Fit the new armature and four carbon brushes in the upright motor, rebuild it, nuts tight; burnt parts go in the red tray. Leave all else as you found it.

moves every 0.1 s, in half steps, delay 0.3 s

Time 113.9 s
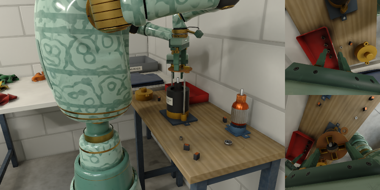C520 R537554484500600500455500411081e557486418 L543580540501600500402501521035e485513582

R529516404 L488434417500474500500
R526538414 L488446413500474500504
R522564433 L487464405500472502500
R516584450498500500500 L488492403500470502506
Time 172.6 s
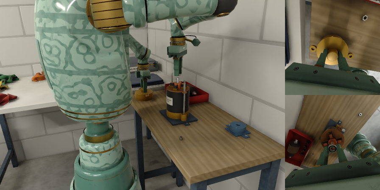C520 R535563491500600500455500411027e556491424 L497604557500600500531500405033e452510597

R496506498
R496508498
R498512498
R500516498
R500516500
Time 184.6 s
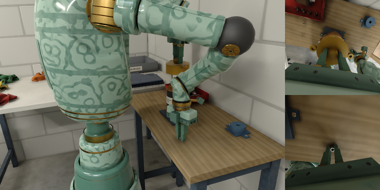C520 R532614439500600500562500421012e553514387 L537550491500600500530500405033e508481556

L498512500
L498502500
hold
hold
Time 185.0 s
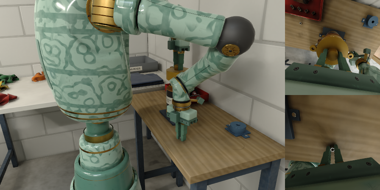C520 R532614439500600500562500421012e553514387 L537557491500600500530500405033e509486555

L500502500500498500500
L500506500
L500508500
L498510500
L498510498
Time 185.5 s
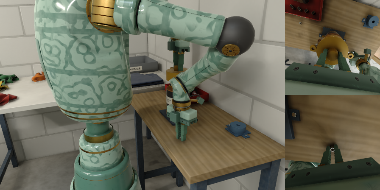C520 R532613439500600500562500421012e553514387 L537558491500600500531500405033e509486555

L498508498
L500506500
L498506500
hold
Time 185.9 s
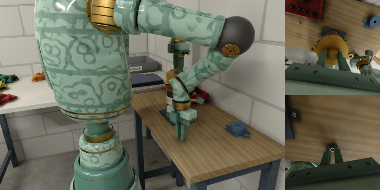C520 R532614439500600500562500421012e553514387 L537561491500600500531500405033e510488555

hold
L500496500
hold
hold
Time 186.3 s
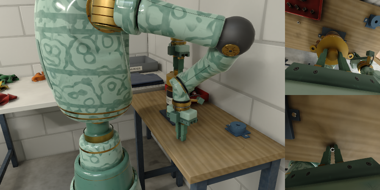C520 R532614439500600500562500421012e553514387 L537563491500600500531500405033e510490555

hold
L498510500
L498522500
L498522498
L498518498
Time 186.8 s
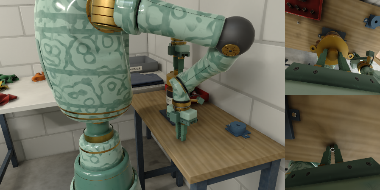C520 R532614439500600500562500421012e553514387 L537563491500600500531500405033e510490555

hold
L498500500
hold
hold
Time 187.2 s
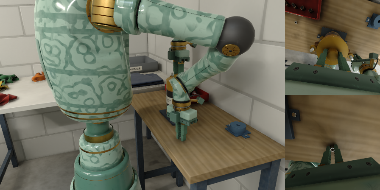C520 R532613439500600500562500421012e553514387 L537568491500600500531500405034e510493555

L498502500500500500514
hold
L500502500
hold
R500488502 L500486500
R500468504 L498464500
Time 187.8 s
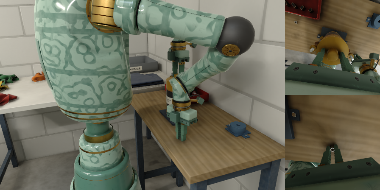C520 R532614439500600500562500421012e553514387 L537568491500600500531500405047e510493555

R504444514 L497454508500498500500e493476511
R506424530 L497460523500496500500
R509414543 L496470549500492500495
R510410551 L491482580500488500500
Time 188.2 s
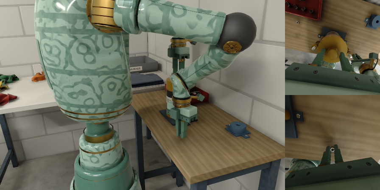C520 R532609440500600500562500421012e554512387 L537564491500600500531500405047e510491555

R510408553 L490498598500484500500
R511410555 L488518602500482502500
R513410555 L489542594500484502494
R512410553 L491566580500486500500
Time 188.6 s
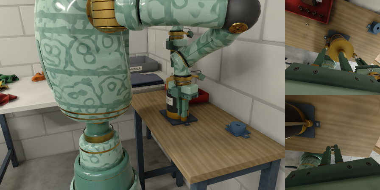C520 R534590449500600500562500422012e556500390 L536558504501600500538500408042e504487564

R512412553 L493582573502486500500
R513414555500502500500 L490586572502488500500
R513430557 L490584572500488500492
R513458559 L492584571500488500500
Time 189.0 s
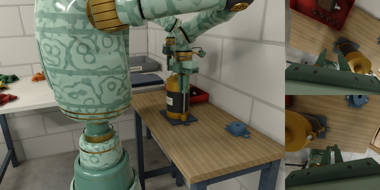C520 R537570461500600500562500422012e557488397 L534569523500600499549499413036e493492578

R512490549 L492584571502488498500
R507516527 L492582569502488498500
R503522510 L494572553500490500500
R500512502 L497558529500494500500
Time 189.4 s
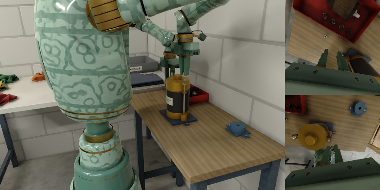C520 R539558473500600499562499421012e557479406 L532588539499600500557500418028e485504584

L497538512
L498514504
hold
L500498500
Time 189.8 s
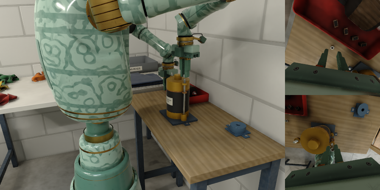C520 R540561476500600499562500421012e557482410 L531603549499600500561500421028e480512586

hold
R500502500 L500508498
R498504500 L502524498
R498506500 L502536498
R498508500 L500538498500500498500
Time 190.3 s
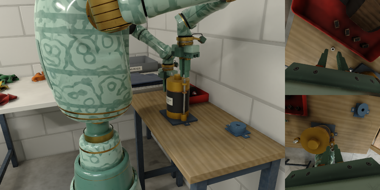C520 R540561476500600500562500421012e557482410 L531604550499600500561500421028e480514586

R500508500 L500530500
R498508498 L500518498
R498506498 L500508498
hold
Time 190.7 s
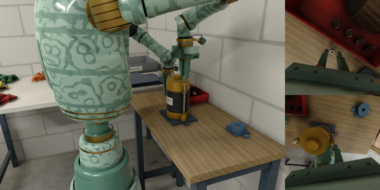C520 R540563476500600500562500421012e557483411 L531611549500600500561500421028e481518584

hold
L498498500500500500471
hold
hold
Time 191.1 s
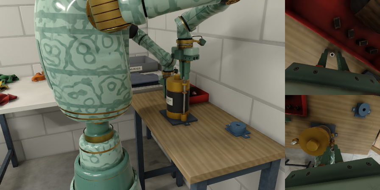C520 R540564476500600500562500421012e557483411 L531614549500600500561500421028e481519583

hold
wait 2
R500504500
hold
hold
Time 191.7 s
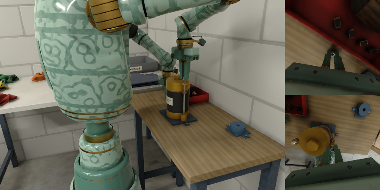C520 R540564476500600500562500421012e557483411 L531614549500600500561500421012e481519583

R498500500
R496500500
R496498498
R496498497
hold
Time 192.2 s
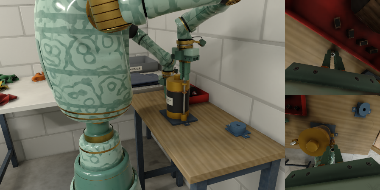C520 R540564476500600500562500421012e557484411 L531614549500600500561500421012e481519583

R498498496
R500498496
hold
R500500498500500500500
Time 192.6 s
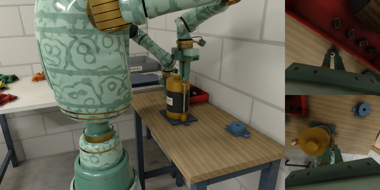C520 R540564476501600500562500421012e557483411 L531614549500600500561500421012e481519583

hold
R500500500
hold
R498498498
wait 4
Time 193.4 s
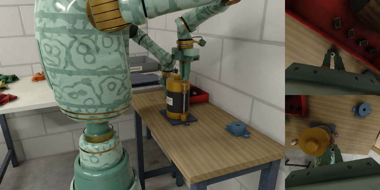C520 R540564476500600500562500421012e557484411 L531614549500600500561500421012e481519583

R498504498
R498510498
R500514498
R500512498500504500500
R500506500500532500500
R500506498500564500500
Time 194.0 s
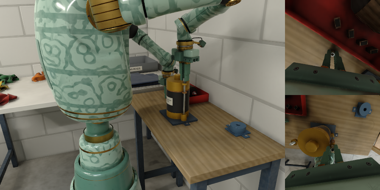C520 R540566476500600500562500421012e557484411 L531614549500600500561500421012e481519583

R500506498500590500500
R500506498500606500500
R498506500500614498500
R498506500500616498500e503538490
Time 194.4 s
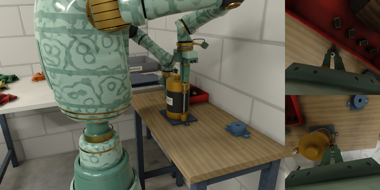C520 R540566476500600500533500406012e558486410 L531614549500600500561500421012e481519583

R498506500502616500500
R498506500502616500500
R498506500500616498500
R498506500500616498500
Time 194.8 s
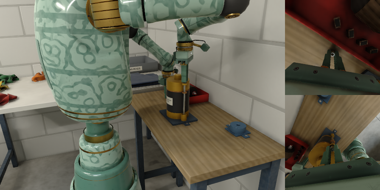C520 R540566476500600500452500412012e558492409 L531614549500600500561500421012e481519583

R498506502502616500500
R498506502502616500500
R498506502502616498500
R498506502502614498500
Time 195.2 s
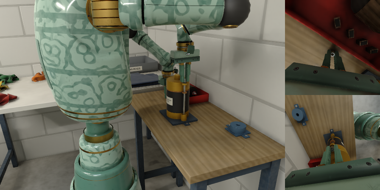C520 R540566476500600500402500480012e558499407 L531614549500600500561500421012e481519583

R498506502502614498500
R498506502502616498500
R498506502502616498500e492548497
R498506502500616500500
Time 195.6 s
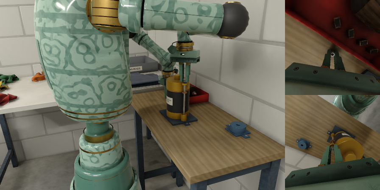C520 R540566476500600500421500561012e557505406 L531614549500600500561500421012e481519583

R498506500500614500500
R498506500502614498500e490532499
R498506500502616498500e494518499 L500500500
R498506500500614500500e498508500
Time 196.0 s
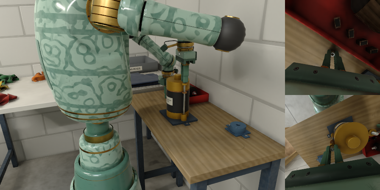C520 R541566476500600500495500600012e556514406 L531614549500600500561500421012e481519583

R498506500500600500500e500504500
R498506500500580500500
R498506500500546500500
R498506500500518500500
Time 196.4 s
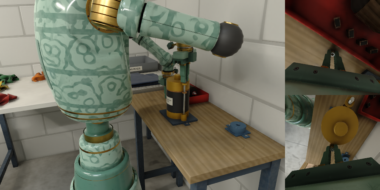C520 R541566476500600500571500570012e555518405 L531614549500600500561500421012e481519583

hold
hold
R498506500500466502511
R498506500500430502500
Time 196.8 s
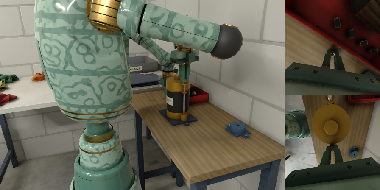C520 R541567476500600500588499547012e555519405 L531614549500600500561500421012e481519583

R498506500500404500500
R500498500500390500500
R500496498500384502500
R502496500500382502500
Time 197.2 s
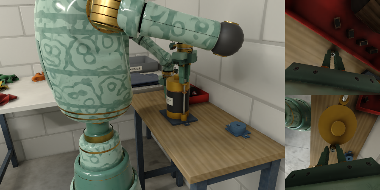C520 R540567476500600500567500574023e555517405 L531614549500600500561500421012e481519583

R502498500500380500500
R500498500500382500500
R500498500500382502500
R500498500500382502500
